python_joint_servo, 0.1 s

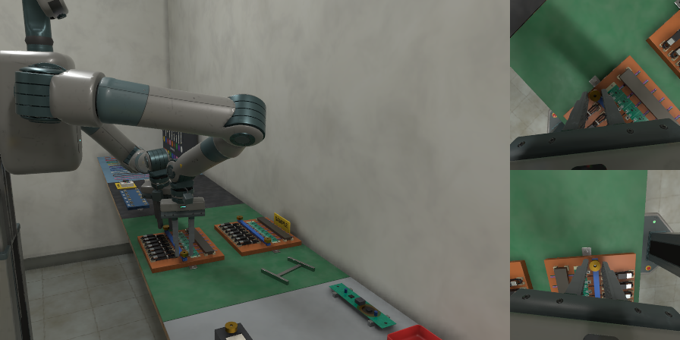R joints 85 19 -126 124 -117 62 -147, 399 -75 47, 0 0 -100, -98 18 0, 31. L joints 40 34 -76 131 -140 113 142, 389 167 49, 11 18 -98, 85 -53 0, 31. Torso joints 815. Base. Camera 153 -1203 565, 38 90 -22, 92 -39 1
right.servo_j([1.487, 0.338, -2.200, 2.156, -2.048, 1.087, -2.565])
right.gripper.move(0.031)
left.servo_j([0.691, 0.590, -1.318, 2.289, -2.437, 1.972, 2.482])
left.gripper.move(0.031)
torso.move(0.815)
base.move(0.000, 0.000, 0.000)

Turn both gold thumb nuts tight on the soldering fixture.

right.servo_j([1.454, 0.358, -2.157, 2.156, -2.050, 1.128, -2.370])
right.gripper.move(0.004)
left.servo_j([0.752, 0.626, -1.401, 2.313, -2.438, 1.897, 2.332])
left.gripper.move(0.003)
torso.move(0.814)
